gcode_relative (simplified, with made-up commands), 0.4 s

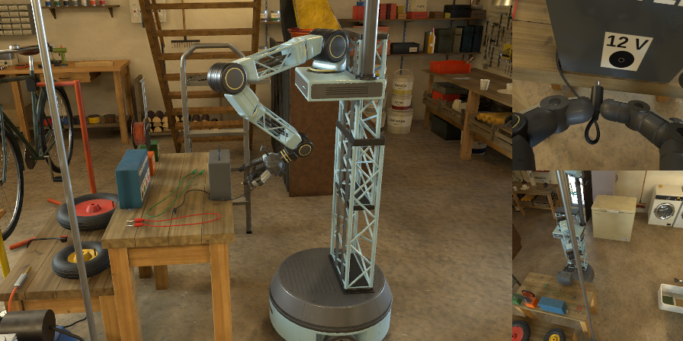R 407 124 54, 83 4 -56, 6 -100 3, 6, tips 0 -16 159, 30 94 177, 0 13 161, -30 94 177. Base. Camera 487 2017 833, -6 -93 -36, -100 7 -2

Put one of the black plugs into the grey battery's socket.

G91 G1 X16.6 Y-18.3 Z-4.2 A1.2 B0.2 C-4.1 S0.0
M100 (thumb) 0.0 -3.1 2.1
M100 (middle) 0.0 3.9 4.1
